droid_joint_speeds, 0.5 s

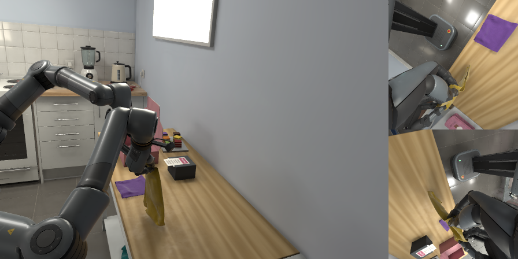R joints 71 54 -36 105 102 -91 -142, 590 -53 1059, 58 63 -52, -64 -4 -76, 0, tips 15 42 124, 24 52 125, 6 53 126, -13 48 121. L joints 126 63 -99 107 126 -63 -132, 583 40 1070, 72 -36 -59, 64 2 76, 0, tips 17 -42 123, 24 -55 124, 6 -52 125, -13 -48 121. Torso joints 536. Base. Camera 368 -857 1478, 39 86 -32, 92 -39 9

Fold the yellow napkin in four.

[-0.02, 0.09, 0.05, 0.28, 0.01, 0.02, 0.30, 1.00, 0.000, 0.000, 0.000, 0.000, 0.000, 0.000, 0.000, 0.000, 0.000, 0.000, 0.000, 0.000, 0.07, 0.18, 0.00, 0.22, 0.05, 0.02, -0.04, 1.00, 0.000, 0.000, 0.000, 0.000, 0.000, 0.000, 0.000, 0.000, 0.000, 0.000, 0.000, 0.000, 0.001, 0.000, 0.000, 0.000]
